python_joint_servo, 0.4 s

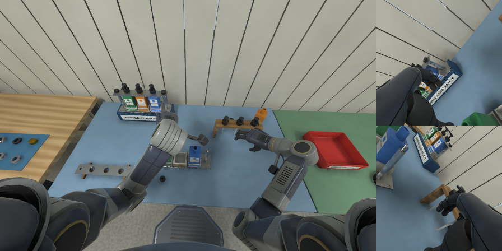R joints -6 9 43 103 47 -94 -82, 450 -252 103, 33 11 -94, 58 76 29, 70, tips 15 4 124, 24 89 125, 7 89 125, -10 40 66, -21 39 59. L joints -6 24 -37 124 -30 -114 18, 418 102 229, 15 30 -94, -99 3 -15, 71, tips 15 -4 124, 24 -89 125, 6 -89 125, -10 -40 66, -22 -39 60. Torso joints 628. Base. Camera 107 3 681, 60 3 -80, 5 -100 0
right.servo_j([-0.107, 0.163, 0.759, 1.793, 0.827, -1.635, -1.435])
right.gripper.move(0.070)
right.move_thumb(0.015, 0.004, 0.124)
right.move_index(0.024, 0.089, 0.125)
right.move_middle(0.007, 0.089, 0.125)
right.move_ring(-0.010, 0.040, 0.066)
right.move_little(-0.021, 0.039, 0.059)
left.servo_j([-0.106, 0.419, -0.643, 2.158, -0.518, -1.983, 0.310])
left.gripper.move(0.071)
left.move_thumb(0.015, -0.004, 0.124)
left.move_index(0.024, -0.089, 0.125)
left.move_middle(0.006, -0.089, 0.125)
left.move_ring(-0.010, -0.040, 0.066)
left.move_little(-0.022, -0.039, 0.060)
torso.move(0.628)
base.move(0.000, 0.000, 0.000)

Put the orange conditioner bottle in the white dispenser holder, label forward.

right.servo_j([-0.102, 0.176, 0.760, 1.807, 0.822, -1.657, -1.423])
right.gripper.move(0.071)
right.move_index(0.023, 0.090, 0.125)
right.move_middle(0.007, 0.090, 0.125)
left.servo_j([-0.116, 0.448, -0.634, 2.163, -0.509, -2.014, 0.301])
left.move_middle(0.006, -0.090, 0.125)
left.move_ring(-0.010, -0.040, 0.065)
left.move_little(-0.021, -0.039, 0.059)
torso.move(0.608)
